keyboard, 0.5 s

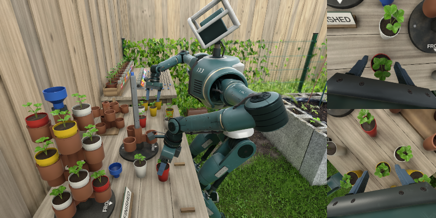R -87 483 1233, -14 95 -28, -89 1 46, 74. L -16 539 619, -30 95 7, 22 0 98, 74. Base. Camera 611, -1 41 91, 100 2 0

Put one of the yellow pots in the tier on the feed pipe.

L> f5 x21
